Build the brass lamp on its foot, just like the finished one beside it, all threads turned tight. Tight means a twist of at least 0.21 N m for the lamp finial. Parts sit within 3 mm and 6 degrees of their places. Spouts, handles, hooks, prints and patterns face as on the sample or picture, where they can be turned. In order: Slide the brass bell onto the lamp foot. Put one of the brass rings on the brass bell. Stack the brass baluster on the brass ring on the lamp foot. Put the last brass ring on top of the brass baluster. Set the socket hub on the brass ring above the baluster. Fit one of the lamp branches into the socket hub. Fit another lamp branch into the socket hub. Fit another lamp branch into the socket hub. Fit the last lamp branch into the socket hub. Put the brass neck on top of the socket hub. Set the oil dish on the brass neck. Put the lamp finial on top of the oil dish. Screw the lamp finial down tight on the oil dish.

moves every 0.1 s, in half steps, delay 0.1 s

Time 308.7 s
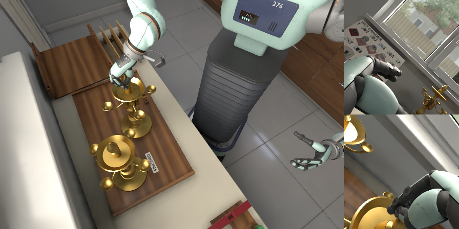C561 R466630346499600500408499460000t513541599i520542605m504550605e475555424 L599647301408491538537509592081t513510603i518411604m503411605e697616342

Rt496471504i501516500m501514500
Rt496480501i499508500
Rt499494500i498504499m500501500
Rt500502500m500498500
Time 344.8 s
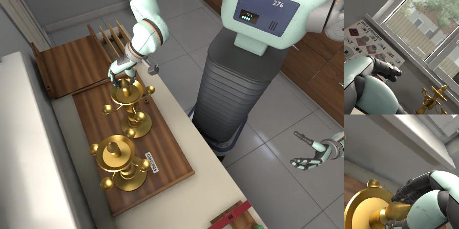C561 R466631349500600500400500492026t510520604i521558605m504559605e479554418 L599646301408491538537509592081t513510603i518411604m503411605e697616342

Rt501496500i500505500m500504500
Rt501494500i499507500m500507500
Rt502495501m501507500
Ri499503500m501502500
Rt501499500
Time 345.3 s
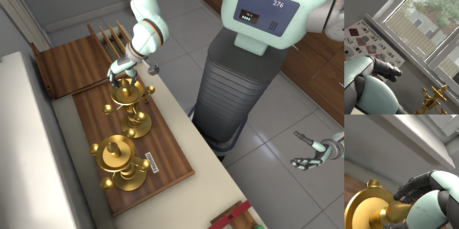C561 R466631349500600500400500493038t512514604i521564606m505566605e479554418 L599646301408491538537509592081t513510603i518411604m503411605e697616342

hold
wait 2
R498496504500486500500
R499496505500470500500
R499496505499450498500
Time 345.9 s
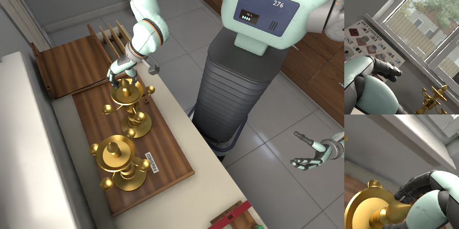C561 R466631349500600500401500485038t512514604i520565606m505565605e477554421 L599647301408491538537509592081t513510603i518411604m503411605e697616342

R498498504499434498500
R498498504500428500500
R498498504500430500500
R499498503498442501500
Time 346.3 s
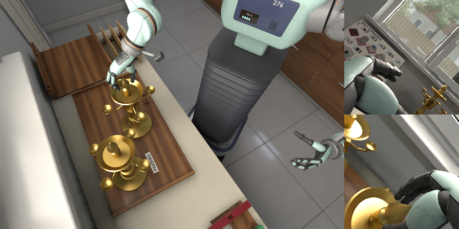C561 R466631349500600500416500446038t512514604i520565606m505565605e471558430 L599646301408491538537509592081t513510603i518411604m503411605e697616342

R499496503498458501500
R501496502499478498500
R501498502499494498500
hold
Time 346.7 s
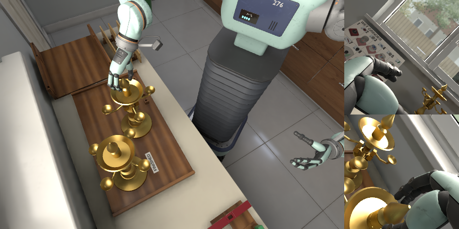C561 R465631349500600500438500422038t512514604i520565606m505565605e468562438 L599646301408491538537509592081t513510603i518411604m503411605e697616342

hold
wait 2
R501496502t501505500i500494500m500495500
hold
Ri500494500m500495500
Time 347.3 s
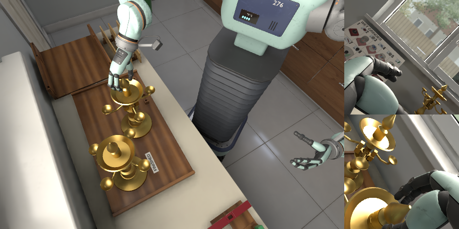C561 R466631349500600500438500422034t512516604i520562606m505562605e468562438 L599646301408491538537509592081t513510603i518411604m503411605e697616342

Rt500504500i500494500m500495500
R502496503502498499500t500504500i500494500m500495500
Rt500499500i500494500m500495500
R499498503500500500500t500504499i499496499m500497499
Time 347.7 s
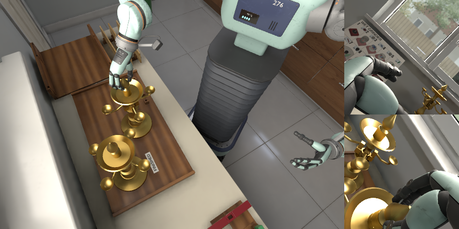C561 R466631349501600500438501421025t513519605i521556606m505558606e468562437 L599646301408491538537509592081t513510603i518411604m503411605e697616342

R500498504498504501500t501515496i498492497m500493497
R502498503500514500500t502525492i498488496m500489495
R500498504500526500500t503526491i498487495m499488494
R500496504500534500500t504526491i498486495m499486494e513484471
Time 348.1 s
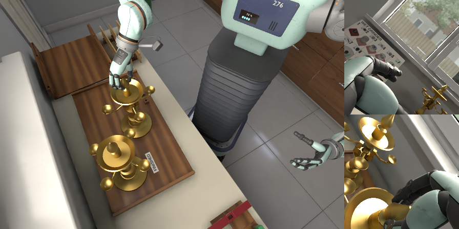C561 R466631349501600500432501426022t511521604i521555605m506557605e469561436 L599646301408491538537509592081t513510603i518411604m503411605e697616342

R499498503500536500500
R499496505500534500500
R499496505501534502500t508526491
R499496505501536502500
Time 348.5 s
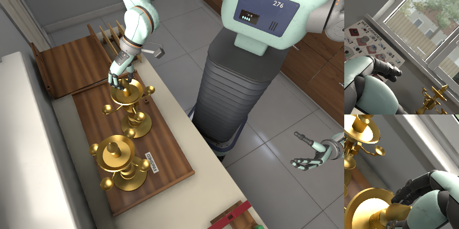C561 R466631349501600500416501446021t508522604i521553605m505557605e472558429 L599647301408491538537509592081t513510603i518411604m503411605e697616342

R499496505500536500500
R499496505500534500500t512525491
R498496508500536500500
R498496508500536500500t515525491m499484494
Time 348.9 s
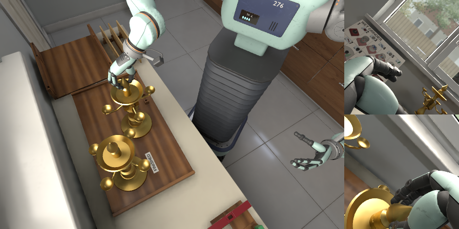C561 R466631349500600500405500469020t506522603i521552605m505558605e475556423 L599647301408491538537509592081t513510603i518411604m503411605e697616342

R498496508500536500500
R501496509500536500500
R503496510500534500500t505522492m499482493
R503496510500522500500t496518493i498491497m500484494
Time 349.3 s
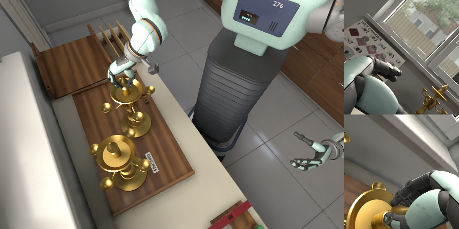C561 R465631349500600500400500494003t522535600i520547603m505556605e479554417 L599647301408491538537509592081t513510603i518411604m503411605e697616342

Rt494509497i498492498m500486495
R504498507
Rt494509497i499491497m500486495
R500496504500500500500t495510496i499490496m500485494
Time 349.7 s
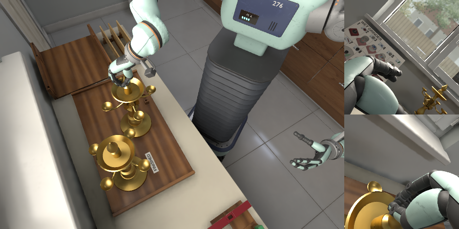C561 R465631349500600500400500501000t522540599i519546604m505553605e479553416 L599647301408491538537509592081t513510603i518411604m503411605e697616342

hold
Rt494512495i498489496m499484493
R507498508t494511495i498488496
Rt496511495
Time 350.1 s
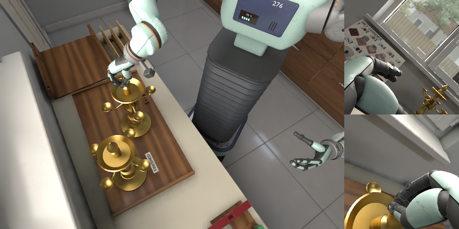C561 R464631349499600500400499501000t522540600i520546604m507552606e479554416 L599647301408491538537509592081t513510603i518411604m503411605e697616342

Rt495505498i498493497m497489495
Rt492490503i499505500m497500498
Rt490476504i500517501m499511500
Rt490472504i501518501m500513499
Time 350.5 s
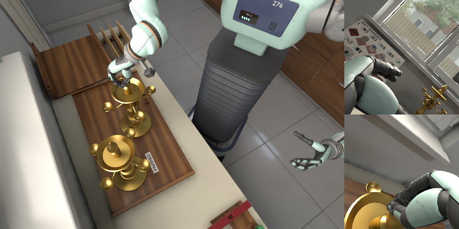C561 R465631349499600500400499501000t522540600i520549605m506553605e480554416 L599647301408491538537509592081t513510603i518411604m503411605e697616342

Rt489468504i500514500m499513500
Rt488475501m499506500
Rt496492500m499501500
Rt500502501
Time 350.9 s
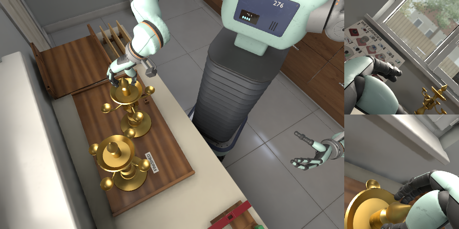C561 R466630349499600500400499501042t512511604i520564605m505566605e480554416 L600646301408491538537509592081t513510603i518411604m503411605e697616342

Rt502506501
hold
Rt501503500i500499500
hold
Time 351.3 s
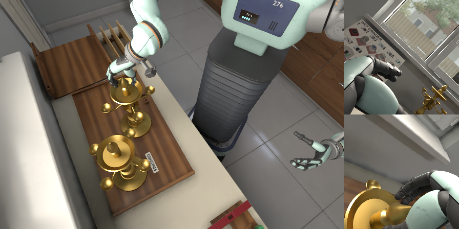C561 R465631349500600500400500501040t512513605i520565605m505565605e480554416 L599647301408491538537509592081t513510603i518411604m503411605e697616342

Rt501501500
hold
hold
hold
R502480503t500496500i500505500m500505500
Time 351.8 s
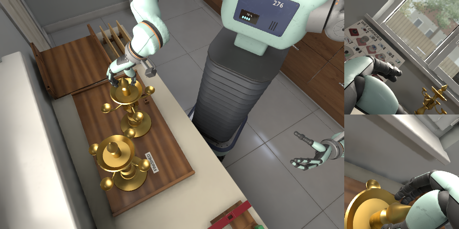C561 R465631349500600500400500501038t513514605i520564605m505565605e480554416 L599646301408491538537509592081t513510603i518411604m503411605e697616342

R503462505501500497500t500490500i500511500m500510500
R501454506t500485500i500515500m500515500
R502454511i500512500
R507454526498500501500
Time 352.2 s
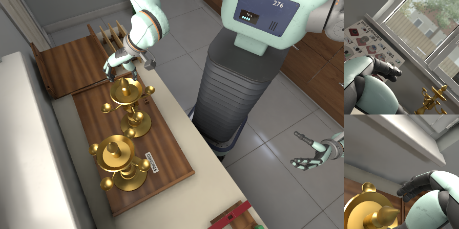C561 R466622350501600500400501501065t513501605i520578606m505578605e480550419 L599646301408491538537509592081t513510603i518411604m503411605e697616342

R513454546496500500500
R527462565491500501500
R545476578484500500500
R556492581477500500500
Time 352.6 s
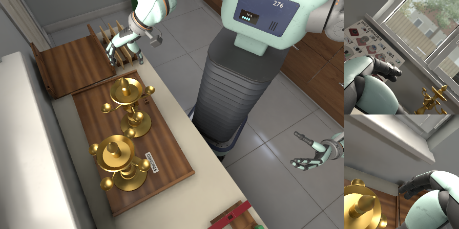C561 R472614362500600492400500500070t513498605i520581605m505580605e479544434 L599646301408491538537509592081t513510603i518411604m503411605e697616342

R558508577474500499500
R549514559478500499500
R535514539483502499500
R520508521
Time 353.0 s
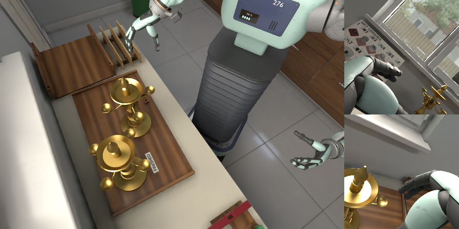C561 R483617374500597475400500501070t513498605i520581605m505580605e477545446 L599646301408491538537509592081t513510603i518411604m503411605e697616342

hold
hold
hold
hold
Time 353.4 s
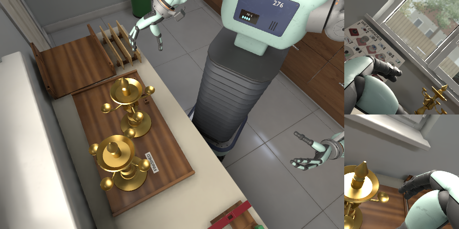C561 R484617375500597475400500501070t513498605i520581605m505580605e477545447 L599646301408491538537509592081t513510603i518411604m503411605e697616342

hold
hold
hold
hold
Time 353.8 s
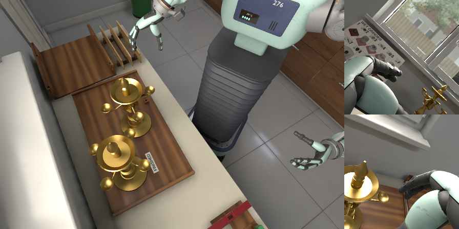C561 R484617375500597475400500501070t513498605i520581605m505580605e477545447 L599646301408491538537509592081t513510603i518411604m503411605e697616342

hold
hold
hold
hold
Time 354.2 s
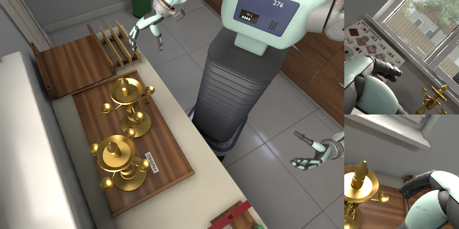C561 R484617375500597475400500501070t513498605i520581605m505580605e477545447 L599646301408491538537509592081t513510603i518411604m503411605e697616342

done
